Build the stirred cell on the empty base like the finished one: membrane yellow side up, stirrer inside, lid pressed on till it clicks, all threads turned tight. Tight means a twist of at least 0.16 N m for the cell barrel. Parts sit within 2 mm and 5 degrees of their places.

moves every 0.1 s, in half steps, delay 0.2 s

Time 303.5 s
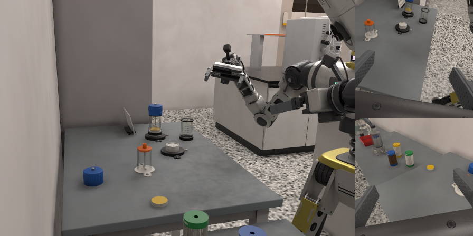C514 R541540550473525407404485524110e599584607 L570542451457538582590507544110e656553388

hold
B500500505
B500500517
B500500533
R501500498 L501500498 B500500548
B500500560
R499500498 L502500499 B500500567
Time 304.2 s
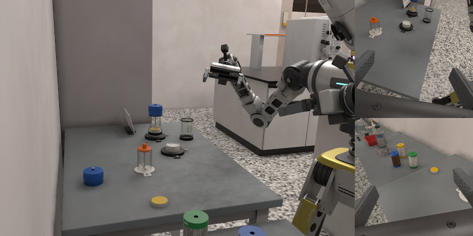C514 R538540541481525405402485515110e591584602 L576542444450538578586507551110e667553389

B500500569
B500500567
B500500561
B500500550
B500500536
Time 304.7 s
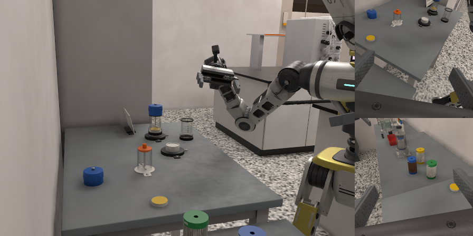C514 R535540512505525403401485491110e571584585 L596542428433538563570507571110e697553397

R501500502 L498500501 B500500520
hold
R499500504 L498500501
hold
R500500500
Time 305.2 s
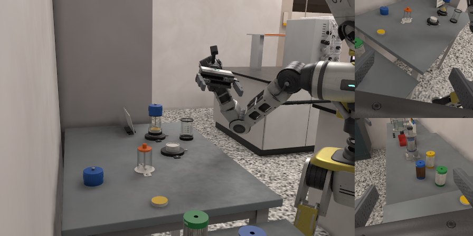C514 R535540504512525404402485484110e566584579 L602542424428538559565507575110e705553400

hold
hold
hold
R490514489504506499462
R477532476507512496500
R464550462512520493500
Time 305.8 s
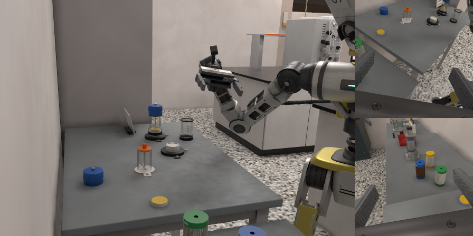C514 R534541503510526404402486486105e566584579 L602542424429538559565507575110e705553400

R455562451517526492500
R450568448519528490500
R448568447519530490500
R448570447519530490500
R450570448519530490500
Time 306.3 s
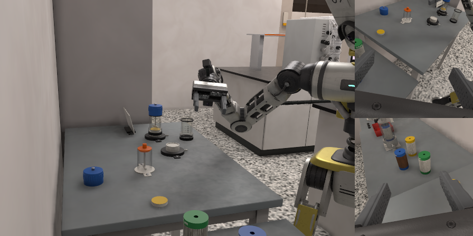C514 R523557491492539408400495506072e565582580 L602542424429538559565507575110e705553400

R450570448519530490500
R450570448519530490500
R449570450519530490500
R449568450519530490500
R449568450519530490500e452494446
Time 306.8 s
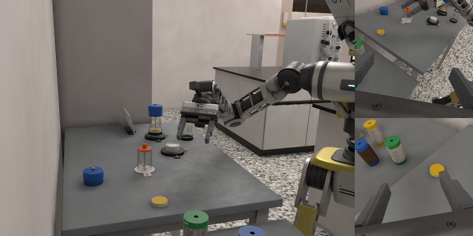C514 R510576477474556422405500532072e555576577 L602542424428538559565507575110e705553400

R449570452519530490500e462510430
R452570453517530490500
R456564455517528492500
R466550464514522493500
R477534476510514494500
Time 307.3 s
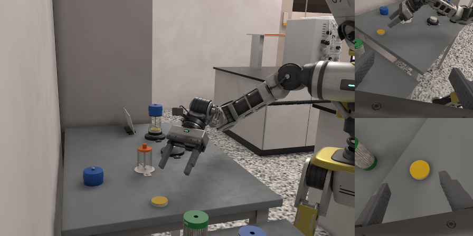C514 R497595464461571441417501555072e545578559 L602542424428538559565507575110e705553400

R490518489505508497500
R497506497
R498502499
hold
hold
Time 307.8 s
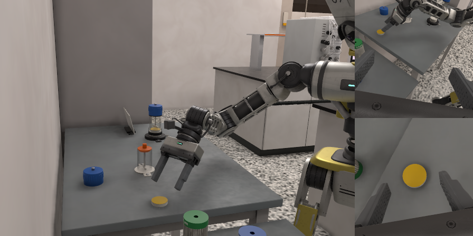C514 R494599461459574447421500561072e544580553 L602542424429538559565507575110e705553400

hold
R496510493
R490520483
R485530478
R485532478
R487528480
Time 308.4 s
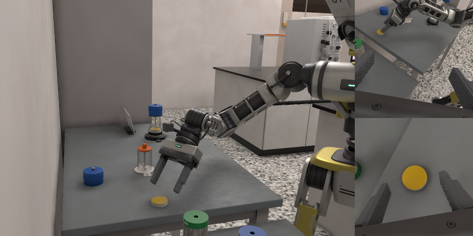C514 R492602458459574447421500561072e544581550 L602542424429538559565507575110e705553400

R489522485
R494512492
R499504498
hold
hold
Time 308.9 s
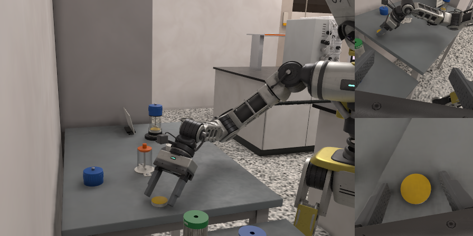C514 R490608454459574447421500561072e545582546 L602542424429538559565507575110e705553400

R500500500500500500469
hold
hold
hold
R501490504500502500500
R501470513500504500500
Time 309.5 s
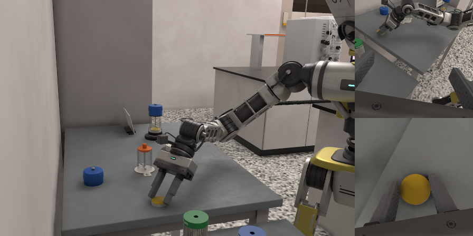C514 R490608454459574447421500561043e545582546 L602542424429538559565507575110e705553400

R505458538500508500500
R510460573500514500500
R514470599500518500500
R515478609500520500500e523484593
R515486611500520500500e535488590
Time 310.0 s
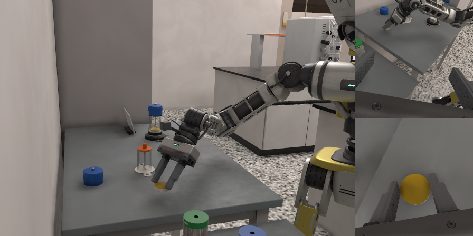C514 R491599468454574451427500568044e545579558 L602542424429538559565507575110e705553400

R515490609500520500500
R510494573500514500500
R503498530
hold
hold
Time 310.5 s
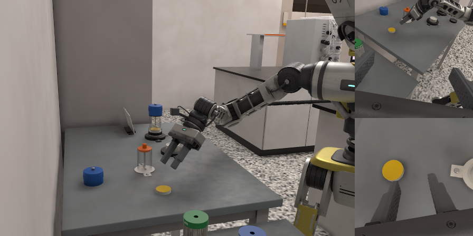C514 R495597490448574457437500578041e553577575 L602542424429538559565507575110e705553400

hold
R500500500500500500531
hold
hold
hold
R501500496500498500500
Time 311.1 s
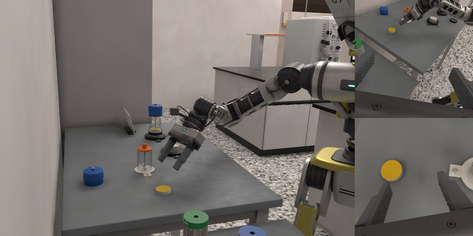C514 R494597490448574457437500578072e553577575 L602542424429538559565507575110e705553400

R502504484500492500500
R504508470500486500500
R504512452500476500500
R503520441500470500500
R492534442500476500500
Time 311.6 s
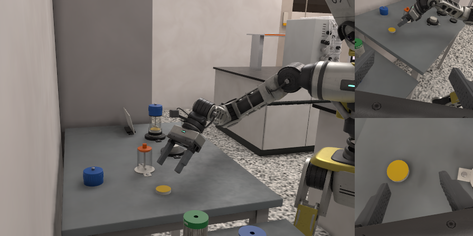C514 R495598483453574452429500570072e551576573 L602542424428538559565507575110e705553400

R483544452500486500500
R482540466
R485528479500498500500
R492514490
R497504497
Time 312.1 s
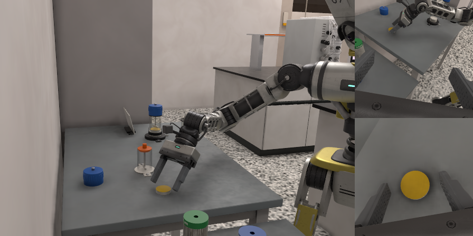C514 R492608472459574447421500561072e548579564 L602542424429538559565507575110e705553400

R500502500
hold
hold
R500500500500500500469
hold
hold
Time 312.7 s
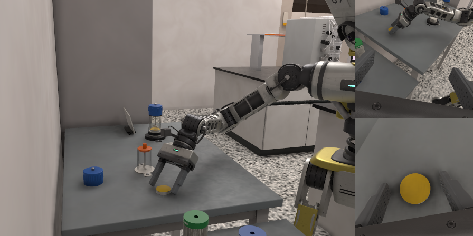C514 R491608472459574447421500561061e548579563 L602542424429538559565507575110e705553400

hold
hold
R501488504500502500500
R502468509500504500500
R506458534500510500500
R509460570500516500500
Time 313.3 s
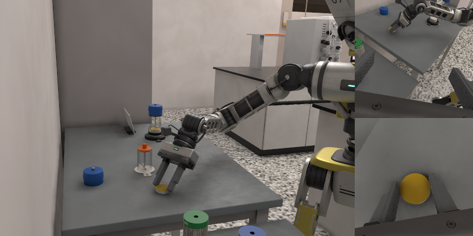C514 R491605473458574447422500562043e547578564 L602542424429538559565507575110e705553400

R513470594500520500500e533482571
R515476603500522500500e548494568
R516484605500524500500
R516488607500524500500
R513490609500524500500
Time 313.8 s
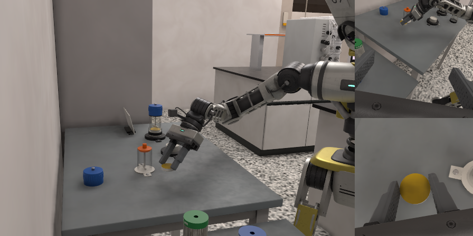C514 R495597496450574456434500575043e557575581 L602542424429538559565507575110e705553400

R513492609502524501500
R515494609502524499500
R515494609500524500500
R515494609500524500500
R517496610500524500500
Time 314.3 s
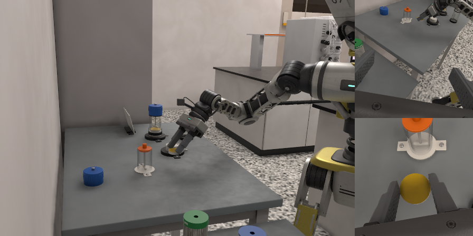C514 R499595525441574467452500588043e578579591 L602542424429538559565507575110e705553400

R516496607500524500500
R516498605501524498500
R512498588502520499500
R510500565502514501500e539492508
R505500536500508500500
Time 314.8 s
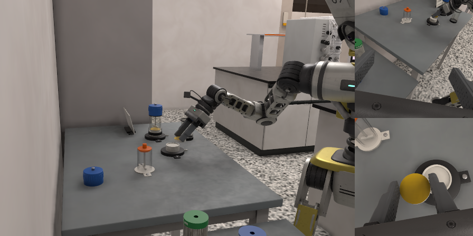C514 R503594552436575480471500596043e597579595 L602542424429538559565507575110e705553400

R502500517
hold
hold
R498500499
R488506497
R475512493
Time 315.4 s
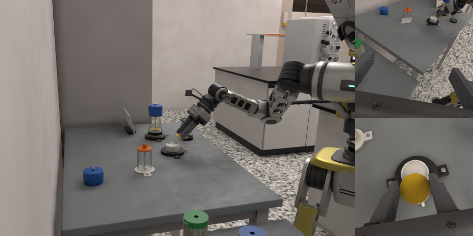C514 R504594557436575483474500597043e600578596 L602542424429538559565507575110e705553400

R466518489
R463520490
R475520493
R486518496
R496516499
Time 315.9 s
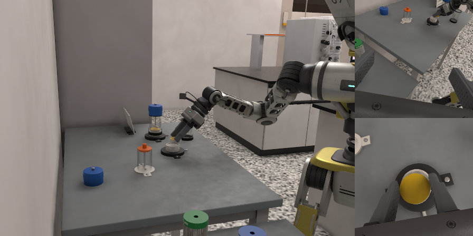C514 R498597555436575483474500597043e594579595 L602542424429538559565507575110e705553400

R500512500
R500508500
hold
hold
hold
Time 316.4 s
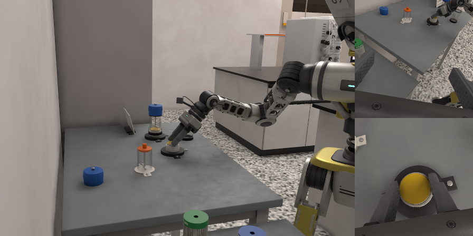C514 R496601555436574483474500597043e594581594 L602542424429538559565507575110e705553400

R500500500500500500540
R500500500500500500540
R500500500500500500537
hold
R506490502
R513472505501502496500
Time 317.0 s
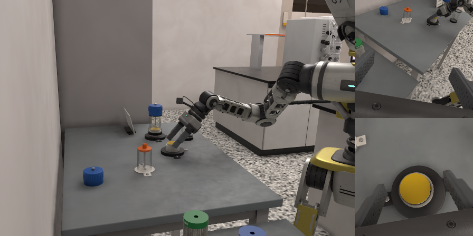C514 R496601555436574483474500597085e594581594 L602542424429538559565507575110e705553400

R520454518504502486500
R524442533507504475500
R526440552506506469500
R527444565507506467500
R526450575507506465500
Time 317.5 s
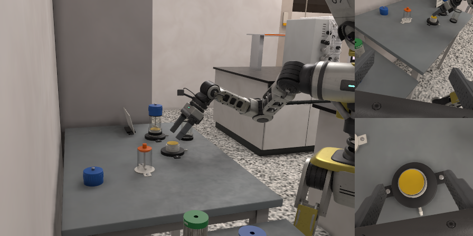C514 R500590560445582486477500597085e588573599 L602542424429538559565507575110e705553400

R525458581507506465500
R524464585507506465500
R523470588507506465500
R523480588509506465500
R523490588509506465500
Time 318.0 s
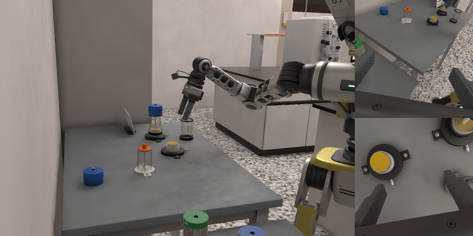C514 R507578581473596494482502598085e581561603 L602542424429538559565507575110e705553400

R518502575508506471500
R512516549506504479500
R506520524503504488500
R502512509503502495500
hold
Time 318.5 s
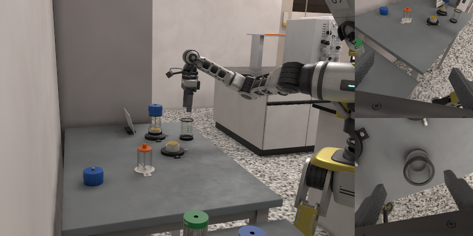C514 R512579599499600499487500599085e578553605 L602542424429538559565507575110e705553400

R500500500
hold
hold
R500518500
R500538500
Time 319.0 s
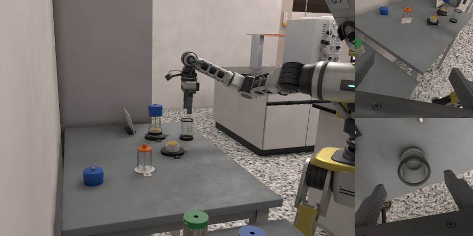C514 R512579600500600501487499599085e578553605 L602542424429538559565507575110e705553400

R500552500
R500554500498500499500
R500548500
R499536502
R499522502
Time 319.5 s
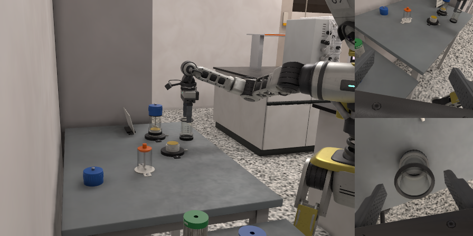C514 R512592600500600500487500599085e581557605 L602542424429538559565507575110e705553400

hold
hold
hold
R500500500500500500468
hold
hold
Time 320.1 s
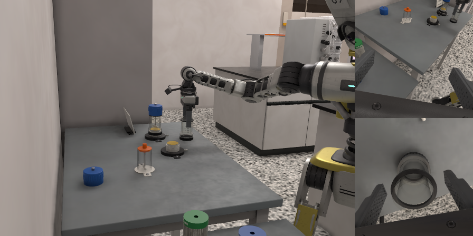C514 R512594600500600500487500599085e581558605 L602542424429538559565507575110e705553400

hold
R501488498500498500500
R500468494500496500495
R492452475500488500500
R482446444500478500500
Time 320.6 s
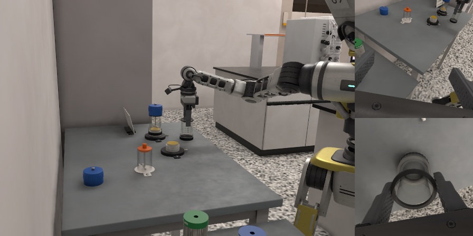C514 R512593600500600500486500599057e581557605 L602542424429538559565507575110e705553400

R474452419502472501500
R470462408500470500500
R469472403500470500500
R470480401500470500500
R470488401500470500500
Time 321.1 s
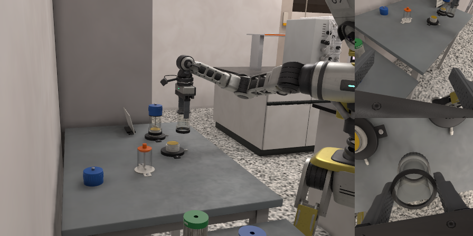C514 R506581582500600500465500594057e568552602 L602542424429538559565507575110e705553400

R470496401498470499500e441490466
R474504417498474499500e452494469
R481514446499480502500
R491516473499488502500
R497510489
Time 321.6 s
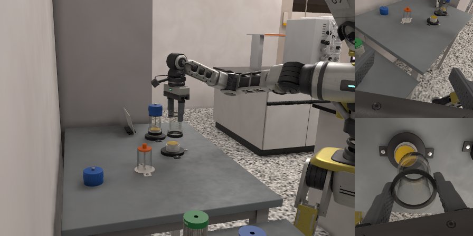C514 R499579558500600500442500581057e555548595 L601542424429538559565507575110e705553400

hold
hold
hold
R499512502
R501526502
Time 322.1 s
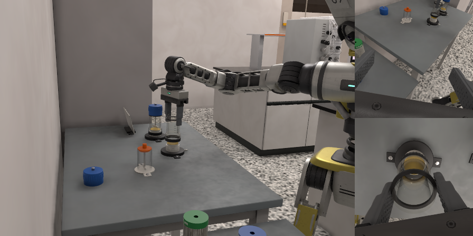C514 R498581555499600500439500579057e555548594 L602542424429538559565507575110e705553400

R501528502
R500522500
R500518500
R500516500
hold
